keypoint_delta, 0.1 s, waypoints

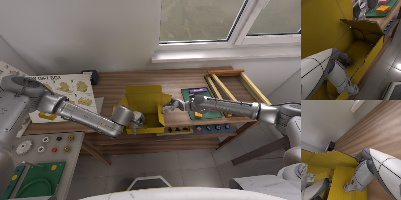R 69 612 430, -93 21 -31, -21 40 89, 68, tips 12 12 134, 25 95 136, 7 97 135, -10 100 131. L -71 674 328, 2 97 -24, -34 -22 -92, 72, tips 11 -6 134, 24 -90 136, 7 -97 133, -11 -95 131. Base. Camera 702, 0 78 63, 100 0 0

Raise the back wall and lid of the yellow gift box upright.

R493495473477533557512509545t500507500i500496500m500493501r499497500 L498513503497492487499503494t499500500i500492500m499499503r500500500 B500500500
